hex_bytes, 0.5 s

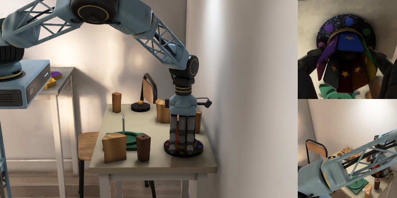R 121 619 1280, 0 100 -3, -12 -3 -99, 87, tips 0 -58 176, 30 118 163, 0 52 178, -30 118 163. Camera 1462, 0 34 94, 100 1 0

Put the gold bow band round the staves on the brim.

8008008008008008006AB8007DB8008007D782380082D8028007E882A
